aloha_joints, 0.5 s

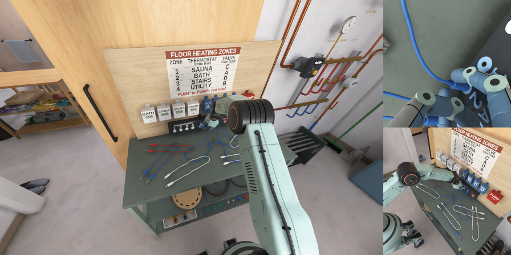R joints 12 47 70 11 35 -20, 689 -131 60, 37 1 -93, 93 -1 37, 24, tips 0 28 99, 18 5 144, -14 5 143. Torso joints 277. Base. Camera 53 186 685, 72 -21 -66, -29 -96 0
[0.212, 0.825, 1.215, 0.194, 0.604, -0.341, 0.17, 0.000, 0.028, 0.099, 0.018, 0.005, 0.144, -0.014, 0.005, 0.143, 0.277, 0.000, 0.000, 0.000]

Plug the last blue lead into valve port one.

[0.212, 0.824, 1.214, 0.194, 0.606, -0.340, 0.25, 0.000, 0.028, 0.102, 0.022, 0.012, 0.147, -0.022, 0.012, 0.146, 0.277, 0.000, 0.000, 0.000]
